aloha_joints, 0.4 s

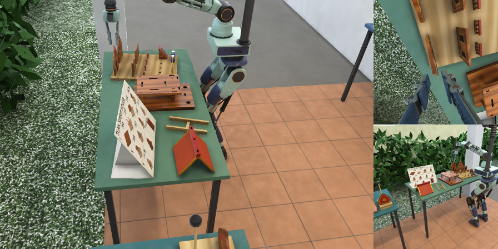R joints -7 66 -38 40 46 85 80, 712 -1 974, 1 21 -98, -99 14 2, 28. Torso joints 374. Base. Camera 590 1979 1903, -14 -76 -63, -99 15 4
[-0.127, 1.146, -0.666, 0.703, 0.808, 1.476, 1.399, 0.20, 0.374, 0.000, 0.000, 0.000]

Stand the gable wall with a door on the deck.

[-0.124, 1.146, -0.665, 0.710, 0.812, 1.460, 1.404, 0.20, 0.374, 0.000, 0.000, 0.000]
